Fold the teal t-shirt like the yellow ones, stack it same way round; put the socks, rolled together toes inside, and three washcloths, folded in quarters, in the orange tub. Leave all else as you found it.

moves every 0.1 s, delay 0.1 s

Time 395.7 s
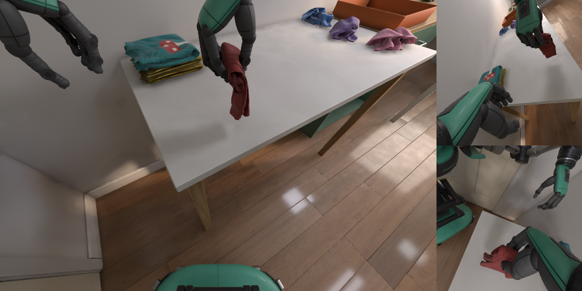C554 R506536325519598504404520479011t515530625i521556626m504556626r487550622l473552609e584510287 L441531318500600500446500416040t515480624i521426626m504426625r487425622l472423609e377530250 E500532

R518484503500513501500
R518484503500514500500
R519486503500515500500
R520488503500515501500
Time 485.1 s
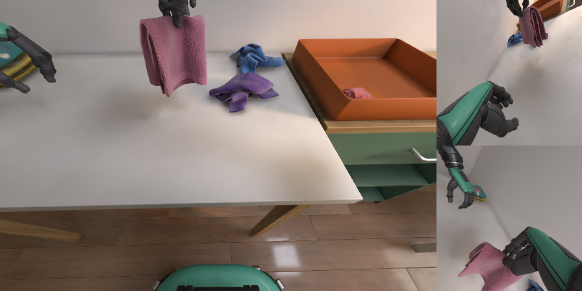C554 R481518339479595523435469570002t515537624i522554627m503555627r487549622l472549609e583507286 L404542330502600503434503425032t515477625i521430625m504430625r488429622l472428609e375507231 E500532

hold
hold
hold
hold
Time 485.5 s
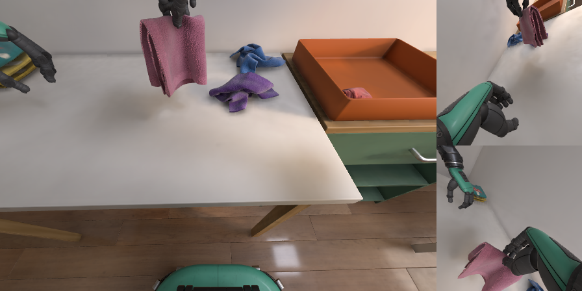C554 R481518339479595523435469570002t515537624i522554627m503555627r487549622l472549609e583507286 L404542330502600502434503425032t515477625i521430625m504430625r488429622l472428609e375507231 E500532

hold
hold
hold
R507498501500502501500
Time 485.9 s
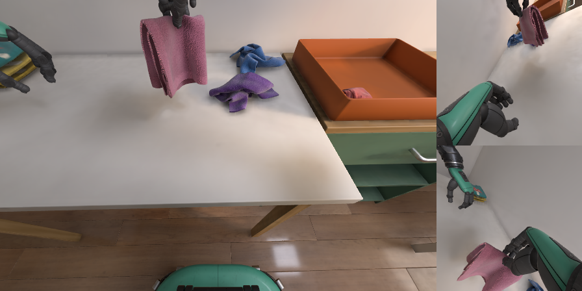C554 R481518339479595523435469570002t515537624i522554627m503555627r487549622l472549609e583507286 L404542330502600502434503425032t515477625i521430625m504430625r488429622l472428609e375507231 E500532

R515496501501503501500
R521495502501504501500
R523495502501504501500
R525495502501504501500
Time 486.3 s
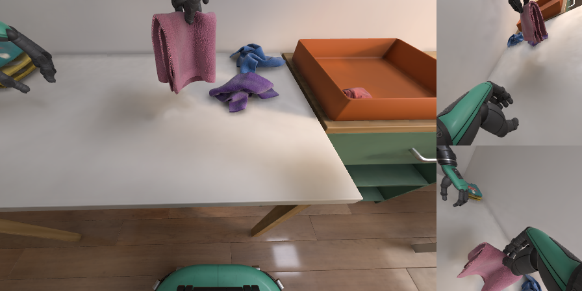C554 R487517340479595525439468573002t515537624i522554627m503555627r487549622l472549609e587507285 L404542330502600503434503425032t515477625i521430625m504430625r488429622l472428609e375507231 E500532

R527494503501505501500e519500489
R529493504502505501500e518498488
R531493504502506501500
R534494504502506501500
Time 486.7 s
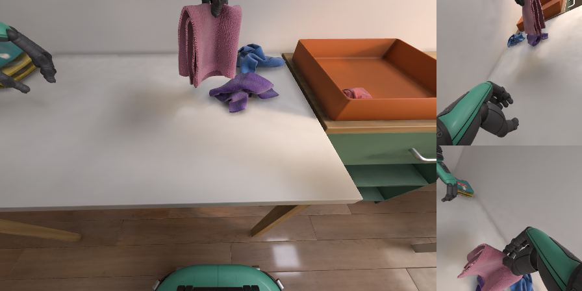C554 R499514342480594528445465576002t514537624i522554627m503555627r487549622l472549609e595508280 L404543330502600503434503425032t515477625i521430625m504430625r488429622l472428609e375507231 E500532

R536494505501506501500
R537495506501507501500
R538495506502507501500
R540496506502507501500i496476489e520503481
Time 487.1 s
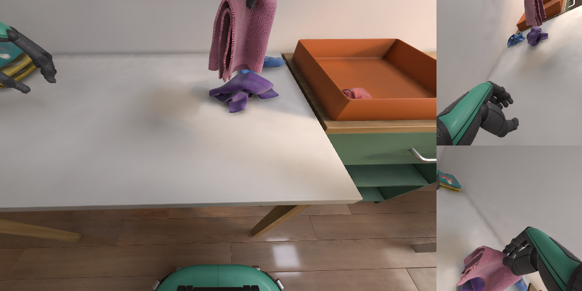C554 R515512344481593533454462580002t514537624i522554627m503555627r487549622l472549609e604510274 L404543330502600502434503425032t515477625i521430625m504430625r488429622l472428609e375507231 E500532

R541498507502508501500
R542499508502507501500
R542499509502506501500
R544499510503506501500
